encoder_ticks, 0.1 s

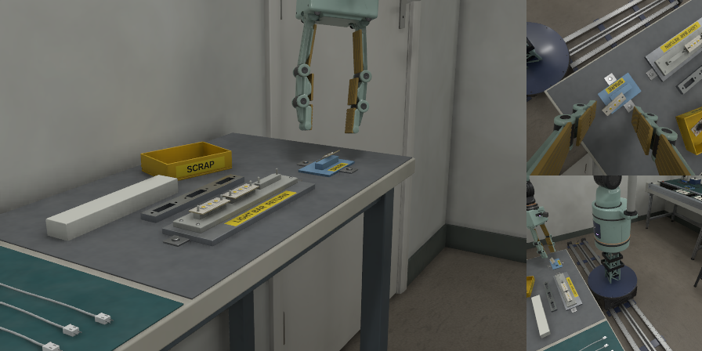R joints -9 39 136 69 17 -15, 525 170 872, -8 27 -96, 70 70 14, 69. Torso joints 160. Camera 41 1155 1107, 51 -81 -29, -85 -53 -2
1950,2495,3600,2830,2245,1873,69,160

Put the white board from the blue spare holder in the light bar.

1927,2495,3588,2727,2226,1896,69,160
